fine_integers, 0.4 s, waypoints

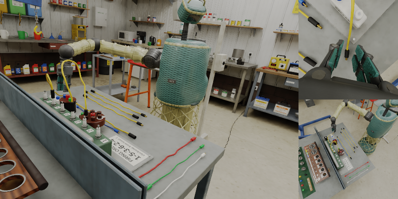R 637 -577 62, 20 4 -98, 16 -99 0, 34. Base. Camera 1486 366 467, -87 -36 -34, -41 91 11
63724,-57722,6225,-30955,-2562,-3169,3441,0,0,0

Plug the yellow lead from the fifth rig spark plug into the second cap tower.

63836,-57724,5798,-30948,-2574,-3213,3439,5,1,2
